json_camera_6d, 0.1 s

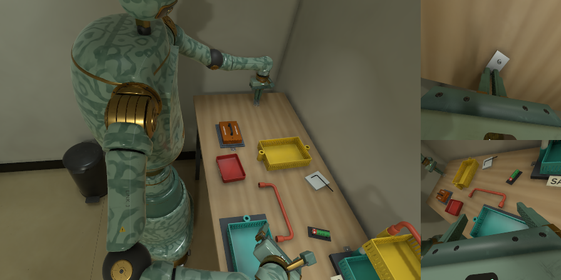R 197 293 684, 37 -6 93, 66 72 -22, 110. L 269 -243 1399, -6 70 72, -97 12 -20, 7. Base. Camera 861, 7 -68 -73
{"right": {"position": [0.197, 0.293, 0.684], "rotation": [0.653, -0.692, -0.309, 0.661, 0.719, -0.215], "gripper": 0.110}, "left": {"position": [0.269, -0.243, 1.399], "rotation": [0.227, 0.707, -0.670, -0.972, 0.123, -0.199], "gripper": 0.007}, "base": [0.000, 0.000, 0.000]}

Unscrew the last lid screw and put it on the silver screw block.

{"right": {"position": [0.197, 0.292, 0.684], "rotation": [0.653, -0.692, -0.309, 0.661, 0.719, -0.216], "gripper": 0.110}, "left": {"position": [0.268, -0.242, 1.401], "rotation": [0.227, 0.707, -0.670, -0.972, 0.123, -0.200], "gripper": 0.022}, "base": [0.000, 0.000, 0.000]}
